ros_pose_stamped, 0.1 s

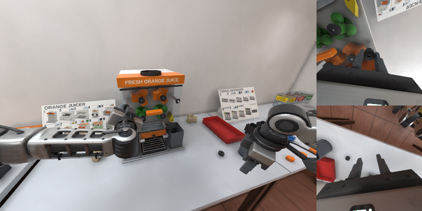R 352 -340 193, 15 0 -99, -65 75 -10, 42. L 558 94 330, 99 17 0, -14 83 54, 31. Base. Camera 131 -8 538, 90 -8 -42, -9 -100 0
right_pose: {position: {x: 0.3521, y: -0.3395, z: 0.1932}, orientation: {x: -0.352, y: 0.933, z: -0.028, w: 0.069}}
right_gripper: {position: 0.0417}
left_pose: {position: {x: 0.5576, y: 0.0936, z: 0.3300}, orientation: {x: 0.141, y: 0.693, z: 0.256, w: 0.659}}
left_gripper: {position: 0.0307}
base: {forward: 0.0000, left: 0.0000, turn_left: 0.000}

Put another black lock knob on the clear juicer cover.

right_pose: {position: {x: 0.3524, y: -0.3397, z: 0.1927}, orientation: {x: -0.352, y: 0.933, z: -0.028, w: 0.068}}
left_pose: {position: {x: 0.5595, y: 0.0933, z: 0.3299}, orientation: {x: 0.301, y: 0.639, z: 0.405, w: 0.581}}
left_gripper: {position: 0.0207}
base: {forward: 0.0001, left: 0.0000, turn_left: 0.000}
